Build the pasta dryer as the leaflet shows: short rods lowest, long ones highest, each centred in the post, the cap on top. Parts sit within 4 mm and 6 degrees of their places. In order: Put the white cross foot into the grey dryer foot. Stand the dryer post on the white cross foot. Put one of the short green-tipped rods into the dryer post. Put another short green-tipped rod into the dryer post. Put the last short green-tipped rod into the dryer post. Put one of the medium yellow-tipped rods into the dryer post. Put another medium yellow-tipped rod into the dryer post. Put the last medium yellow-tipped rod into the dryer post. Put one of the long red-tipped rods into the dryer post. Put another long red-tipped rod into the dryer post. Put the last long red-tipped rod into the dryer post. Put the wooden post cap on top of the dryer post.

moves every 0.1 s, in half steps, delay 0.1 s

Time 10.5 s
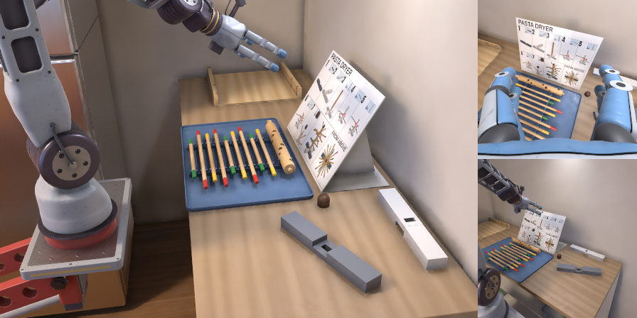C529 R508592546571559538549498413126t518426647i518574647m482574647r482426647e392516476

hold
R500502500
R500510500e502510499
R502520499e502522499
R503530500e502532496
R500538500e503538497
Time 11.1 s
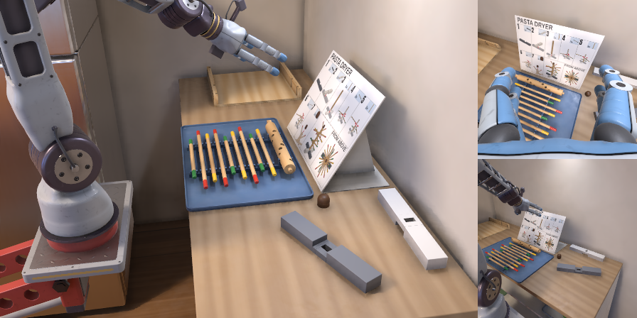C529 R509595546571559538549498413126t518426647i518574647m482574647r482426647e392518476

R500548500e506540498
R500550500e507540499
R500546503e504540499
R498540501e502542496
R498540501e500542497
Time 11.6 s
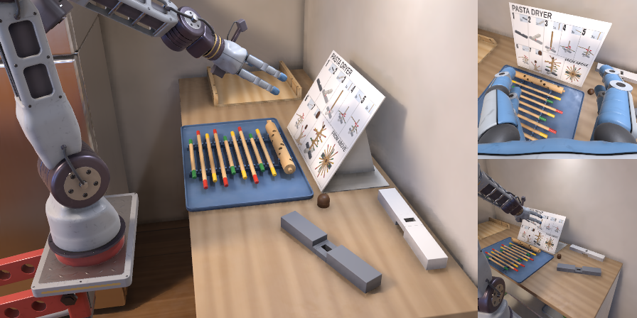C529 R509608546571559538549498413126t518426647i518574647m482574647r482426647e394529475

R498542501e502542499
R500544500e502542499
R500544500e502542499
R500542500e500542497
R497542500e499542498
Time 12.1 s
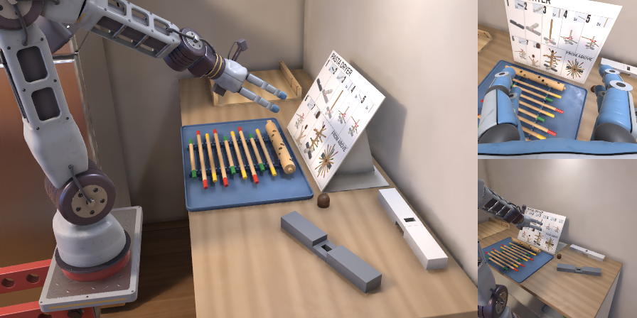C529 R509619546571559538549498413126t518426647i518574647m482574647r482426647e394540475

R497540500e499542498
R500540500e500542500
R500540500e500542500
R500540500e500542500
R498540501e500542500
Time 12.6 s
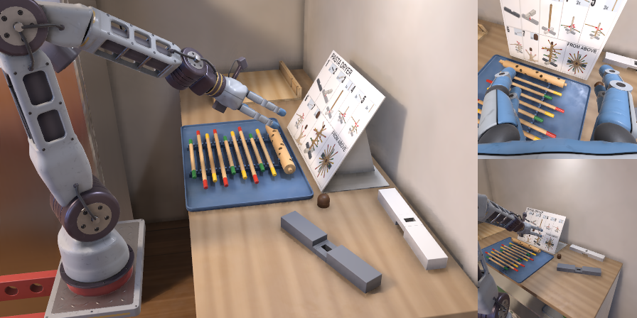C529 R508630546571559538549498413126t518426647i518574647m482574647r482426647e394552474

R500540500e498542501
R500542500e498542501
R500542500e498542501
R498542501e498542501
R500542500e498542501
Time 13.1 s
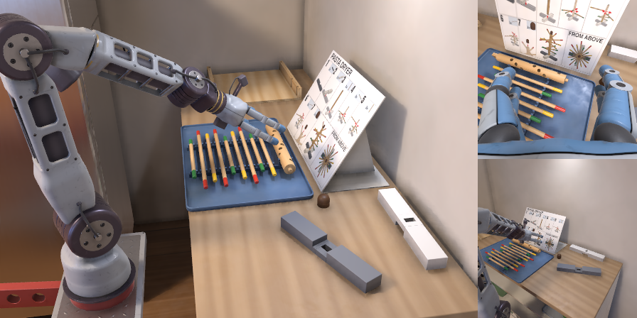C529 R508642546571559538549498413126t518426647i518574647m482574647r482426647e394563474

R500540500e497542503
R500534500e496542501
R500526500e494536499
R500516500e497522500
hold
